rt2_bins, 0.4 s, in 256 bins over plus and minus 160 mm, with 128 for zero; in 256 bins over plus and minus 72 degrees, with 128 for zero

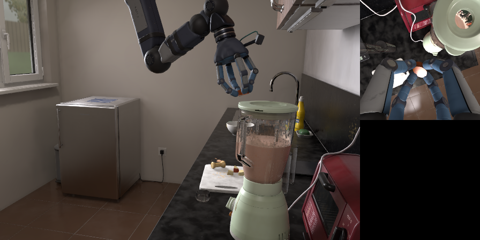R 124 -402 1174, 12 -35 -93, -88 39 -26, 25, tips 0 -21 146, 19 0 146, 0 19 146, -18 0 146. Base. Camera -566 -1031 1271, 59 78 -20, 80 -60 1

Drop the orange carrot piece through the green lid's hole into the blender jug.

0 103 67 148 129 126 110 238 128 128 128 128 128 128 128 128 128 128 128 128 128 128 128
